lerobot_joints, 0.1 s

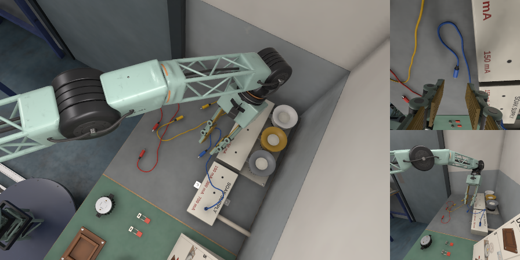R joints 39 83 25 -13 104 -23, 710 -651 87, -53 16 -83, -28 -96 0, 44. Torso joints 197. Base. Camera 443 -705 969, 30 13 -94, 51 -86 4
{"j1.pos": 39.4, "j2.pos": 82.5, "j3.pos": 24.7, "j4.pos": -12.7, "j5.pos": 104.2, "j6.pos": -22.6, "grip.pos": 25, "t1.pos": 196.6, "forward.pos": 0.0, "left.pos": 0.0, "turn_left.pos": 0.0}

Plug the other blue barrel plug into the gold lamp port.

{"j1.pos": 39.4, "j2.pos": 82.5, "j3.pos": 25.2, "j4.pos": -12.7, "j5.pos": 104.0, "j6.pos": -22.3, "grip.pos": 25, "t1.pos": 196.6, "forward.pos": 0.0, "left.pos": -0.1, "turn_left.pos": 0.0}
